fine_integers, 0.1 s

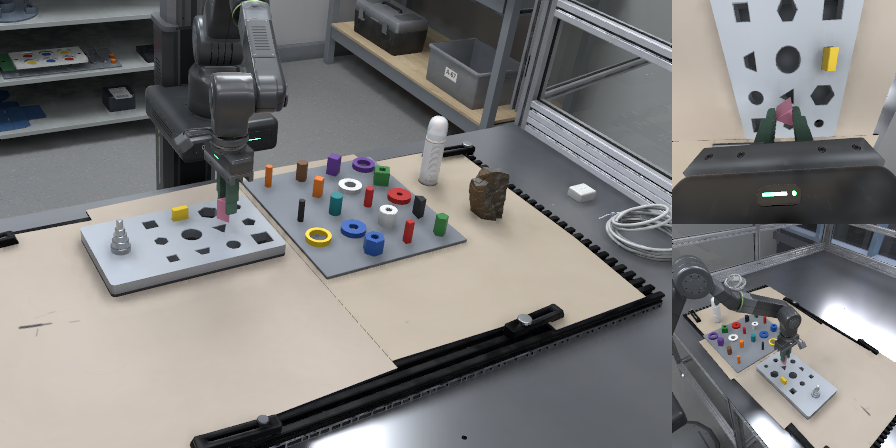R 623 -216 919, 0 1 -100, -100 -6 0, 23. Base. Camera 1816 -758 1732, -70 47 -54, 49 86 10
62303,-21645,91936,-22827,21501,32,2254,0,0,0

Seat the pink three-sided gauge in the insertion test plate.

61797,-22331,90838,-22336,22022,25,0,-4,-7,-1
